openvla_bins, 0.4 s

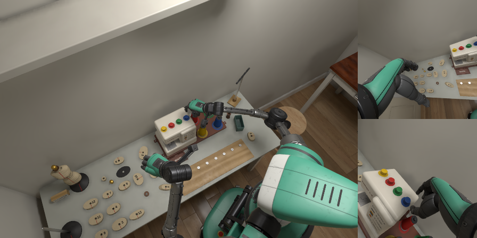R 67 -34 1390, -24 37 90, -79 -61 4, 22, tips 15 21 124, 15 73 125, 7 44 74, -10 40 66, -22 40 59. L -67 191 913, 4 48 88, 79 52 -32, 96, tips 15 12 123, 21 -106 124, 4 -106 125, -13 -107 122, -28 -104 102. Base. Camera 1507, -4 -48 -88

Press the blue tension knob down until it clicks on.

115 132 140 131 123 131 60 128 128 128 128 128 128 128 128 128 128 128 128 128 128 128 128 128 128 128 128 128 255 128 128 128 128 128 128 128 128 128 128 128 128 128 128 128 128 128 128
